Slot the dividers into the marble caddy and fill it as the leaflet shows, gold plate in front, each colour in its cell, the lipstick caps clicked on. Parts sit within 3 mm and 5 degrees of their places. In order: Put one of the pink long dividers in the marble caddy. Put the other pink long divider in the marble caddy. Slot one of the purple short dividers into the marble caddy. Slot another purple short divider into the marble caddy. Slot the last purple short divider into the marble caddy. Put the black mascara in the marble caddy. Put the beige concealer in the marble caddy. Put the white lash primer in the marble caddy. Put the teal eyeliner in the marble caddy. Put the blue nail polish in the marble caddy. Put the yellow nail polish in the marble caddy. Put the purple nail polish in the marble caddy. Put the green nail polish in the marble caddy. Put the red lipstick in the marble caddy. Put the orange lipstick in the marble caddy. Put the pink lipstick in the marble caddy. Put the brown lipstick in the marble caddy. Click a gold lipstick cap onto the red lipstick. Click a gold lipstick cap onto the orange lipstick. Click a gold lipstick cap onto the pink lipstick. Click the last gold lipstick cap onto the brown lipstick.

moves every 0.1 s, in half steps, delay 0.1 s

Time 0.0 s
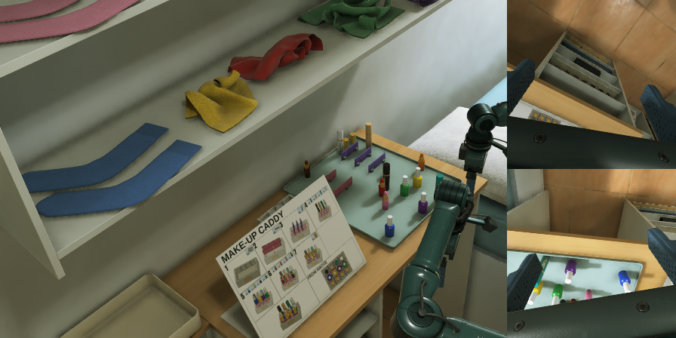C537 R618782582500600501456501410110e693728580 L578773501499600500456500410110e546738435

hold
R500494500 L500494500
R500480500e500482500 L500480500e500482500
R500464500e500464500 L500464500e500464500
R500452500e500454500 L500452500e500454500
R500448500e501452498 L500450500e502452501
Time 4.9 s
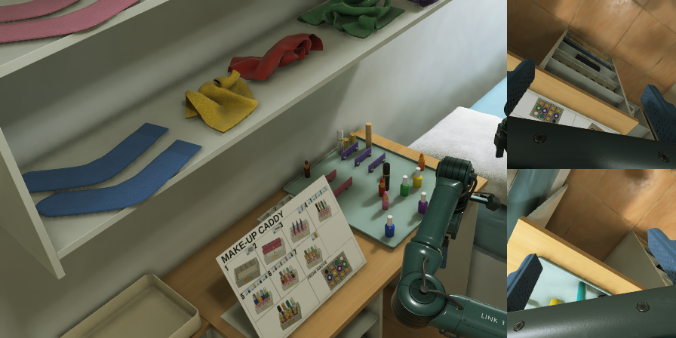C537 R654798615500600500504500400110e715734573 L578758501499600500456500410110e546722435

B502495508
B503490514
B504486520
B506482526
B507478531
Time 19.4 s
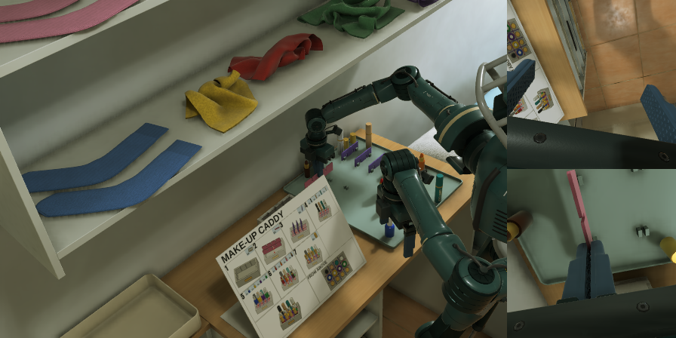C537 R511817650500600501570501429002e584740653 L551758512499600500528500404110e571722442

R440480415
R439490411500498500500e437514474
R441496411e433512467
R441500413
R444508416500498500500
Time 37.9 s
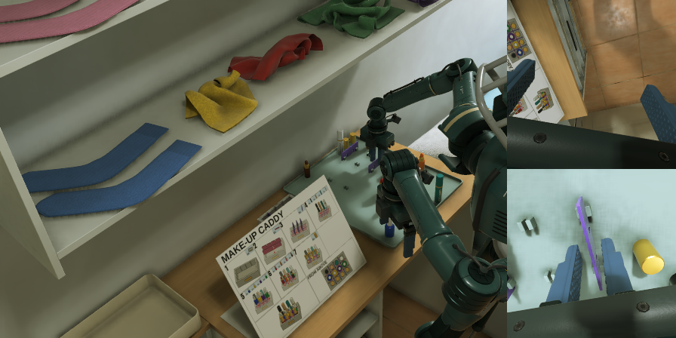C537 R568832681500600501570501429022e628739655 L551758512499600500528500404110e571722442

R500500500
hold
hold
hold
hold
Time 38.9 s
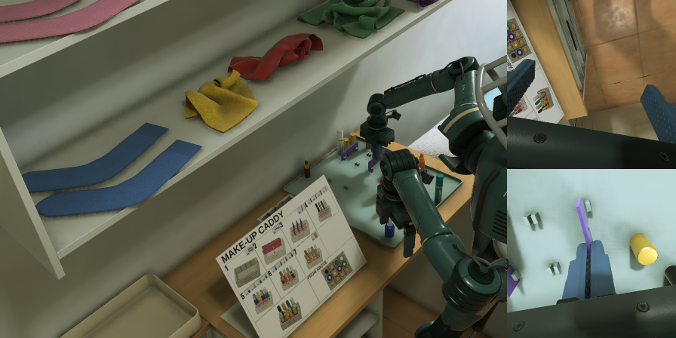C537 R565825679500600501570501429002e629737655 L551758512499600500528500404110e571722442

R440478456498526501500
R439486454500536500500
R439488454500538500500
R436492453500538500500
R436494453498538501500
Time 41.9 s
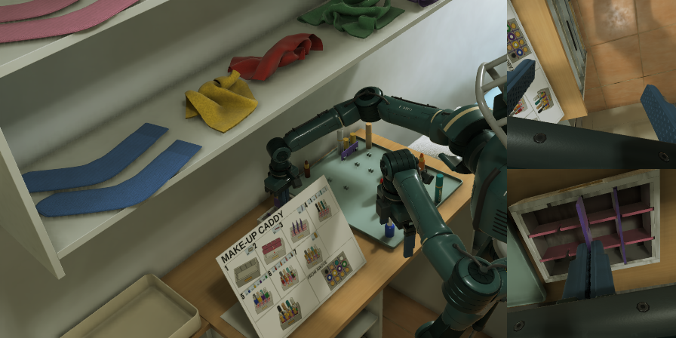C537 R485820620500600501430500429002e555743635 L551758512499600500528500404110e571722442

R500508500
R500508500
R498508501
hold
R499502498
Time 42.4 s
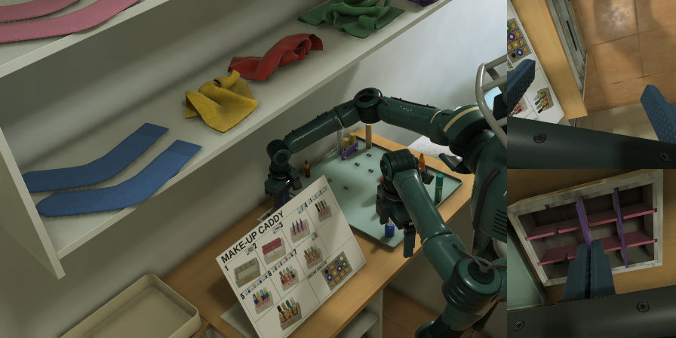C537 R485822620500600501430500429002e555744635 L551758512499600500528500404110e571722442

R500502500
R503502501
hold
R500502500
hold
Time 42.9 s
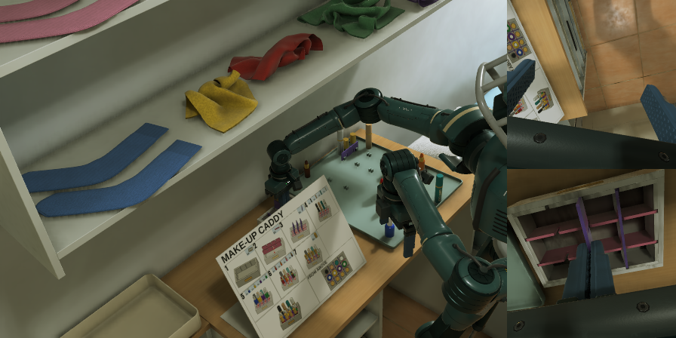C537 R485822620500600501430500429002e555744635 L551758512499600500528500404110e571722442

hold
hold
R500512500
R500524500
R500532500
R500530500
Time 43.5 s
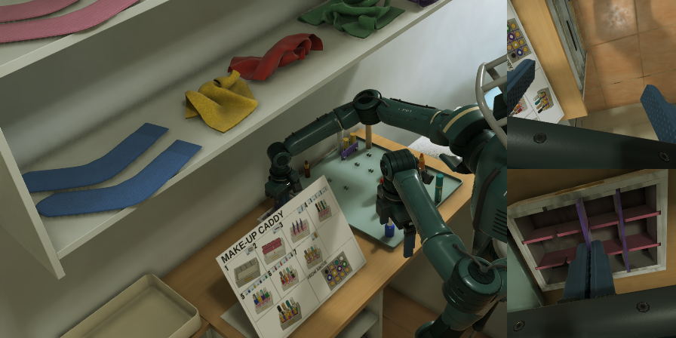C537 R485826620500600501430500429002e554746634 L551758512499600500528500404110e571722442

R500524500
R498514501
R500508500
hold
hold
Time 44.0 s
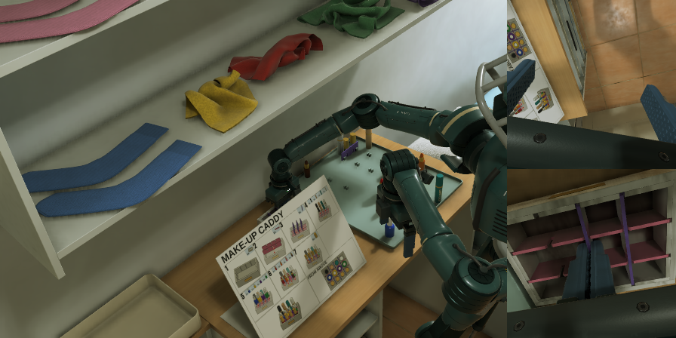C537 R485830621500600501430500429002e553747633 L551758512499600500528500404110e571722442

R500502500499500498512
hold
hold
hold
R500488500
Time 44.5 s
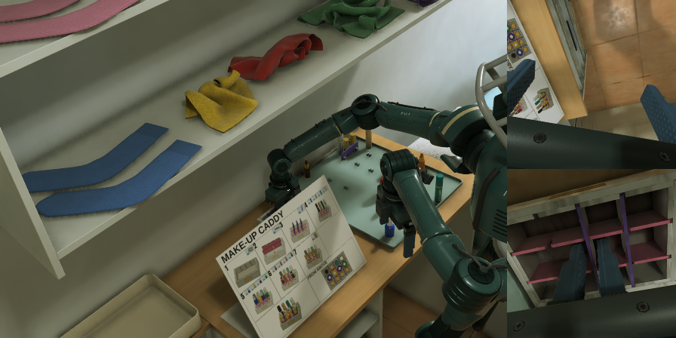C537 R485830620500600500430501429014e553748633 L551758512499600500528500404110e571722442

R500468500
R506440506
R516418515
R531416527500494500500
R546434541500480500500
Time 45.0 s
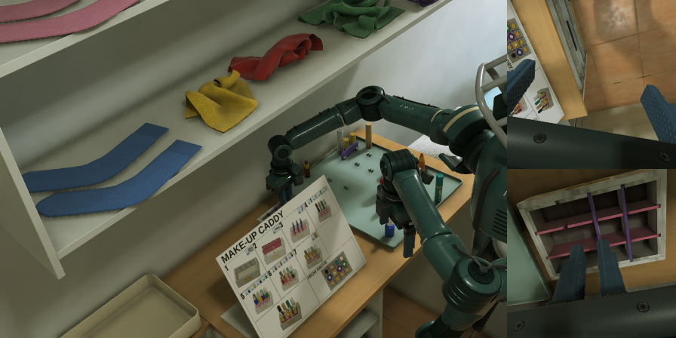C537 R488814623500600501431500427014e559742639 L551758512499600500528500404110e571722442

R559458551500468500508
R565478557500462500500
R566490559500462500500
R566494559500462500500
R565496562501462497500
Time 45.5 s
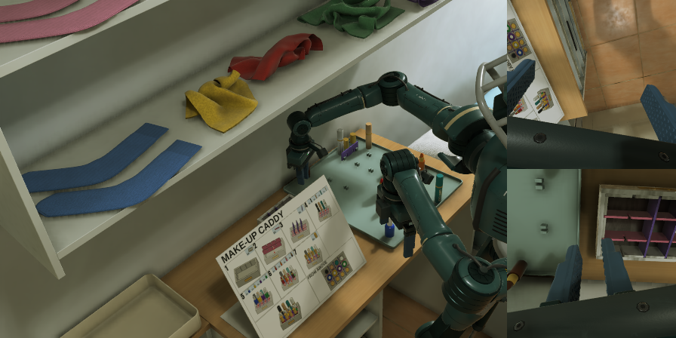C537 R505808638499600501458500409022e578740651 L551758512499600500528500404110e571722441

R563496564501462497500
R562498567500462500500
R560498568500460500500e566504519 Le500498500
R559496570500460500500
R555496570500462500500
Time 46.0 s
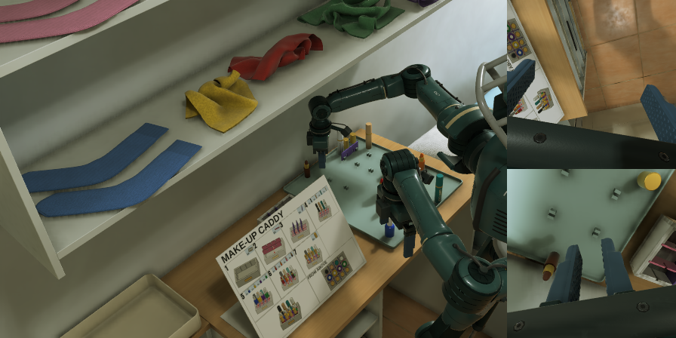C537 R523807658499600501497501400022e596740656 L551758512499600500528500404110e571722441

R554498574501462497500
R552498573501462497500
R550496575500462500500
R548496576500460500500
R547496579500460500500
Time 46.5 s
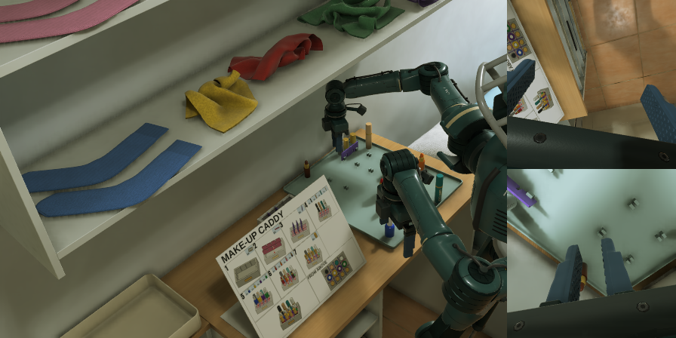C537 R536806676500600500529500404022e608740658 L551758512499600500528500404110e571722441

R543496580500462500500e523508498
R542498581502462499500
R541502579502460499500
R538512578500460500500
R535528575501462502500
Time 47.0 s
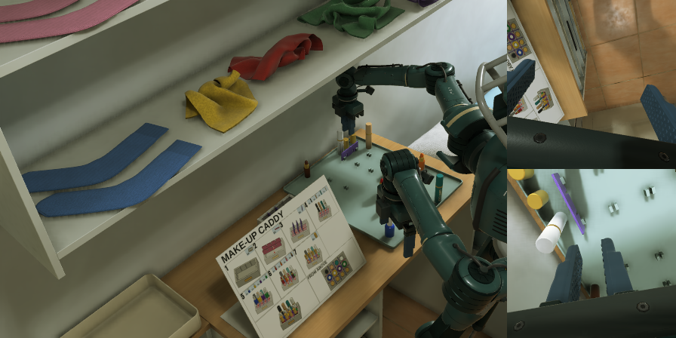C537 R547807697500600500561500420022e610741658 L551758512499600500528500404110e571722441

R529552562503472501500
R521576546
R513576529
R505560515
R501536504
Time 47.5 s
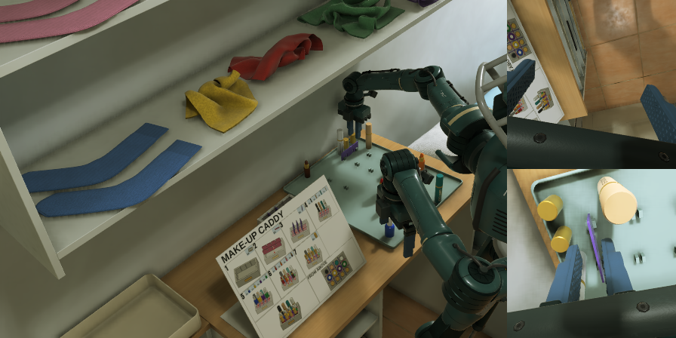C537 R552824708500600501570501429022e603744657 L551758512499600500528500404110e571722441

R500516500500500500500
hold
hold
hold
R502514499
R501526497
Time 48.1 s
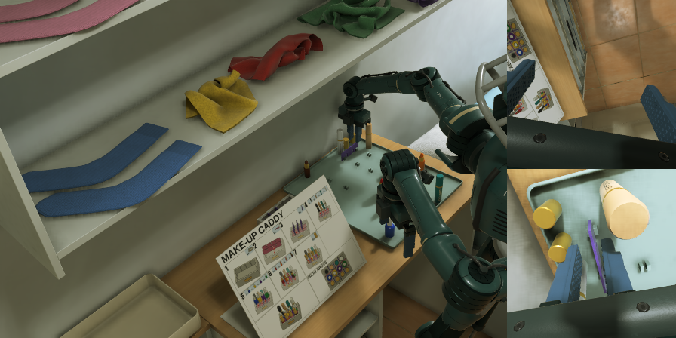C537 R553826708500600501570501429022e601744657 L551758512499600500528500404110e571722441

R499530498
R500524500
R500512500
R500504500
hold
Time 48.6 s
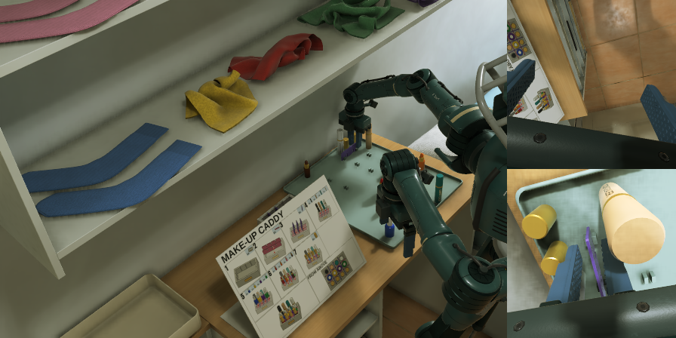C537 R553831708500600501570501429022e598745657 L551758512499600500528500404110e571722441

R500500500500500500478
hold
hold
hold
hold
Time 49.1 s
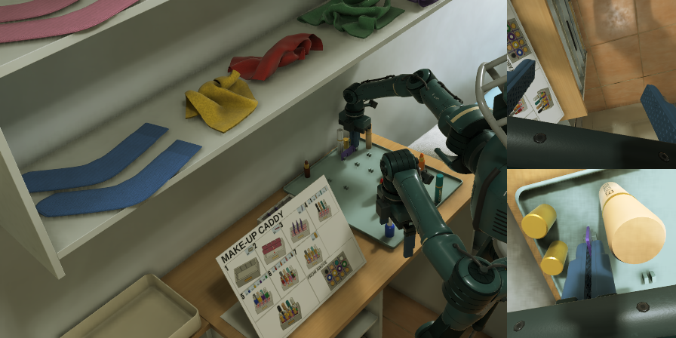C537 R553831708500600501570501429002e598745657 L551758512499600500528500404110e571722441

hold
R500490500
R500472500
R491462486
R479460465
R467466448500510500500
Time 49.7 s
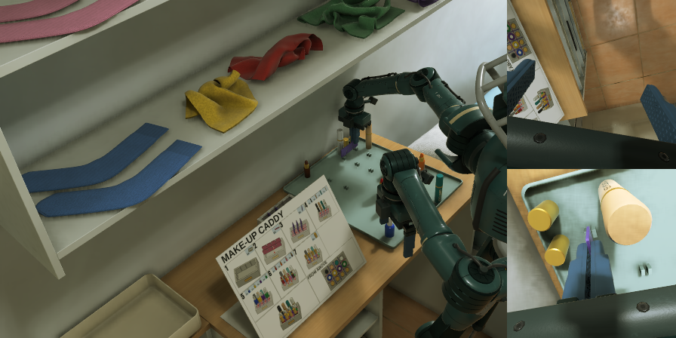C537 R550824704500600501570501429002e603743657 L551758512499600500528500404110e571722441

R461476439499526498500
R457486434499536498500e504498499
R459490432498538501500e501502502
R459492432498538501500e497500499
R459492434500540500500
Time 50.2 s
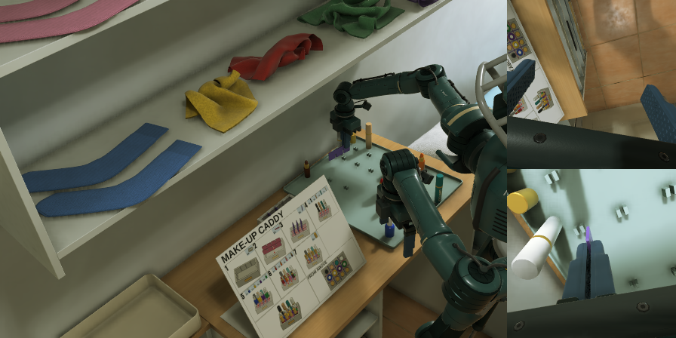C537 R541820689500600501549501413002e605742657 L551758512499600500528500404110e571723442

R455492433500540500500
R457496434498540501500
R457494434498540501500
R459494434500540500500
R459494432500538500500
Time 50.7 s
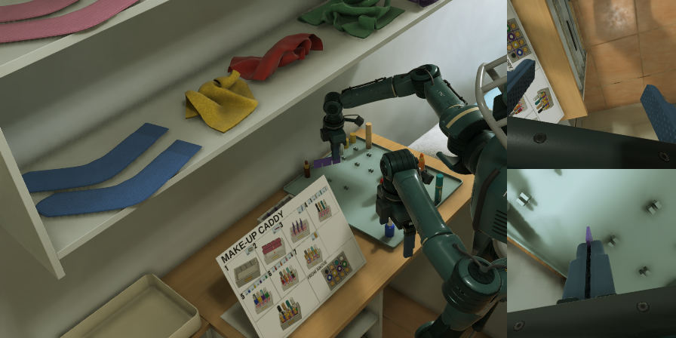C537 R528818670500600501510501401002e599741657 L551758512499600500528500404110e571722442

R459494432498538501500
R459494434498540501500
R459494434500540500500
R457494434500540500500
R457494434500538500500
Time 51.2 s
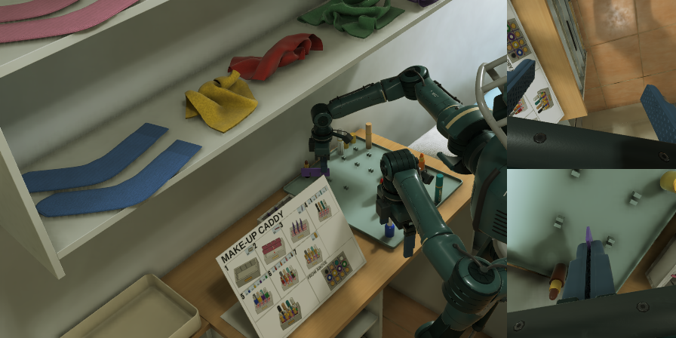C537 R517817652500600501474501403002e589741655 L551758512499600500528500404110e571722442

R457494434498538501500
R457494434498540501500
R459496434500540500500
R459498432500540500500e448494478
R457502433500536500500e444492475
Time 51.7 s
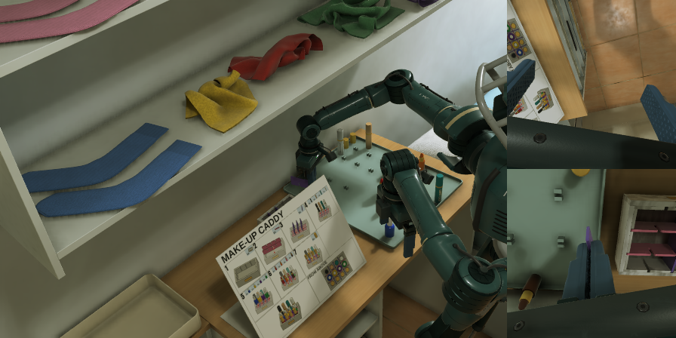C537 R506816636500600501445501417002e576740650 L551758512499600500528500404110e571722442

R457506433500530500500e443494471
R462512441500520500500e451498471
R473520459
R486520478
hold
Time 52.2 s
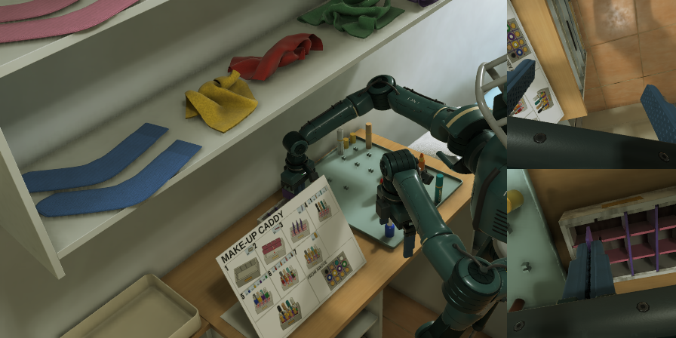C537 R497819621500600501430501429002e564740643 L551758512499600500528500404110e571722441

hold
hold
hold
R499504498
R497508499
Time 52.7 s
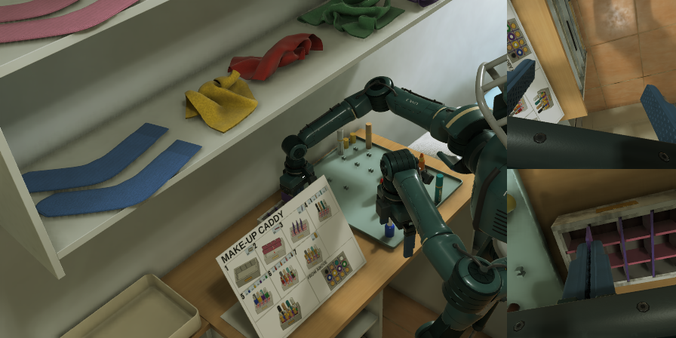C537 R497820621500600501430501429002e564740643 L551758512499600500528500404110e571722441

R498510501
R500508500
hold
R499502498
R500502500
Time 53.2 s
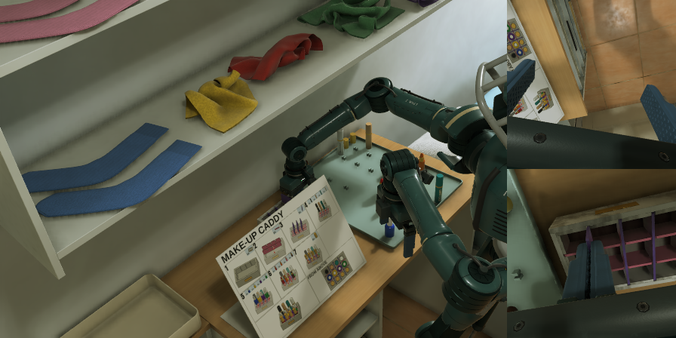C537 R496821621500600501430501429002e563740643 L551758512499600500528500404110e571722441

hold
R501504502
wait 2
R501500502
R501498502
hold
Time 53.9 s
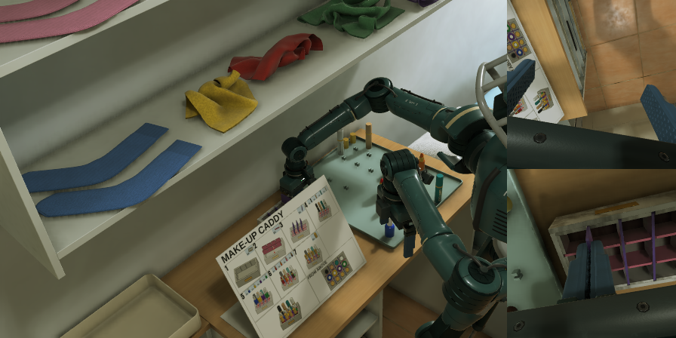C537 R496821621500600501430501429002e563740643 L551758512499600500528500404110e571722441

R500500500500502500500
hold
R501502502
R500502500
R499502498
R499504498
hold
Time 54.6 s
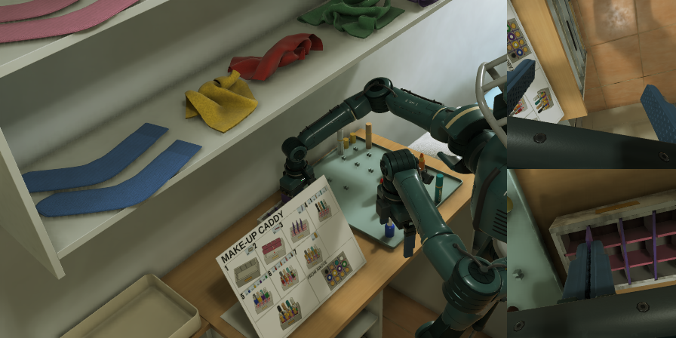C537 R496821621500600501429501429002e563740643 L551758512499600500528500404110e571722441

hold
R502500499
R502496499497498499500
hold
R500500500
